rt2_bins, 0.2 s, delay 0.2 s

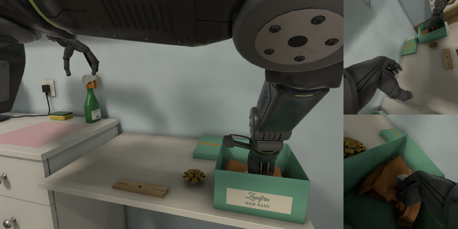R 465 -442 28, -9 -2 -100, 97 22 -9, 0, tips 14 37 102, 18 49 105, 3 50 104, -10 46 102, -23 48 92. L 382 72 312, 0 0 -100, -80 61 0, 59, tips 12 -3 105, 18 -75 106, 3 -75 105, -11 -76 103, -23 -77 91. Base. Camera -58 -512 326, 84 50 -22, 50 -86 -2

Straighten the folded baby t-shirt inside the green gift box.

0 128 128 131 128 126 128 254 128 129 128 128 128 128 128 128 128 128 128 128 128 128 128 128 128 128 128 128 128 67 128 128 128 128 128 128 128 128 128 128 128 128 128 128 128 128 128 128
